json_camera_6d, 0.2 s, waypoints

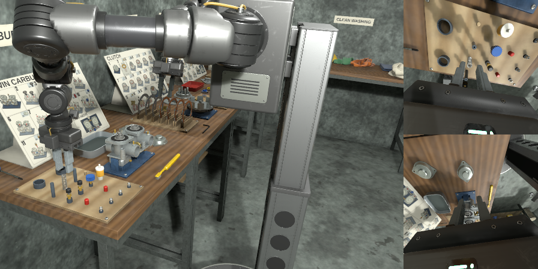R -143 -158 1294, -14 99 7, 97 15 -18, 28. L -399 93 968, -6 92 40, 93 19 -31, 26. Base. Camera 1428, 6 -92 -40
{"right": {"position": [-0.143, -0.158, 1.294], "rotation": [0.193, -0.042, 0.980, 0.971, 0.150, -0.185], "gripper": 0.028}, "left": {"position": [-0.399, 0.093, 0.968], "rotation": [0.357, -0.354, 0.864, 0.932, 0.192, -0.306], "gripper": 0.026}, "base": [0.000, 0.000, 0.000]}

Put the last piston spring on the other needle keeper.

{"right": {"position": [-0.143, -0.159, 1.295], "rotation": [0.205, -0.042, 0.978, 0.968, 0.155, -0.197], "gripper": 0.028}, "left": {"position": [-0.405, 0.115, 0.973], "rotation": [0.355, -0.348, 0.868, 0.933, 0.195, -0.303], "gripper": 0.026}, "base": [0.000, 0.000, 0.001]}
